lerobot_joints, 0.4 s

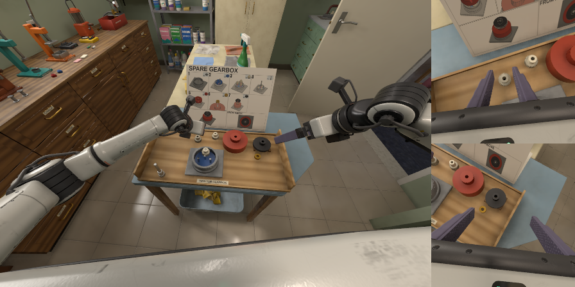R joints 20 73 -18 130 -116 77 33, 450 -317 188, 49 11 -87, 20 -98 0, 128. L joints 56 21 -70 86 -145 68 42, 609 38 72, 54 -19 -82, -34 -94 -1, 42. Torso joints 391. Base. Head -5 52. Camera 145 -7 573, 61 -6 -79, -9 -100 0
{"right_j1.pos": 19.8, "right_j2.pos": 72.9, "right_j3.pos": -17.5, "right_j4.pos": 130.0, "right_j5.pos": -116.3, "right_j6.pos": 77.1, "right_j7.pos": 32.6, "right_grip.pos": 100, "left_j1.pos": 56.0, "left_j2.pos": 20.7, "left_j3.pos": -69.5, "left_j4.pos": 86.2, "left_j5.pos": -144.9, "left_j6.pos": 67.7, "left_j7.pos": 42.0, "left_grip.pos": 33, "t1.pos": 391.0, "forward.pos": 0.0, "left.pos": 0.0, "turn_left.pos": 0.0, "pan.pos": -5.3, "tilt.pos": 52.2}

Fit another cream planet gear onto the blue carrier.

{"right_j1.pos": 19.8, "right_j2.pos": 72.9, "right_j3.pos": -17.5, "right_j4.pos": 130.0, "right_j5.pos": -116.3, "right_j6.pos": 77.1, "right_j7.pos": 32.6, "right_grip.pos": 100, "left_j1.pos": 53.7, "left_j2.pos": 20.5, "left_j3.pos": -70.2, "left_j4.pos": 84.0, "left_j5.pos": -146.5, "left_j6.pos": 64.1, "left_j7.pos": 42.0, "left_grip.pos": 33, "t1.pos": 391.0, "forward.pos": 0.0, "left.pos": 0.0, "turn_left.pos": 0.0, "pan.pos": -5.3, "tilt.pos": 52.2}
